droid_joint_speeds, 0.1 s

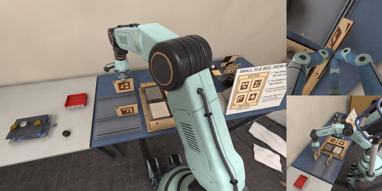R joints -21 32 66 0 70 21, 547 224 168, 1 8 -100, 100 -1 1, 0, tips 0 -11 146, 6 4 146, -5 4 146. Torso joints 212. Base. Head -12 53. Camera 49 195 627, 60 -12 -79, -20 -98 0

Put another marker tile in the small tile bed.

[0.01, -0.05, 0.01, 0.00, 0.03, -0.01, 1.00, 0.000, 0.000, 0.000, 0.000, 0.000, 0.000, 0.000, 0.000, 0.000, 0.000, 0.000, 0.000, 0.00, 0.00, 0.00]
